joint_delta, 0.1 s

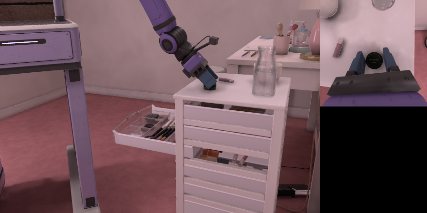R joints -69 74 3 78 -142 20 -28, 524 689 265, 39 57 -72, 83 -57 0, 47. Camera 1371 211 504, -89 31 -32, 33 94 -3

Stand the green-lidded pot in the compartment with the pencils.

R500500499499501499499496
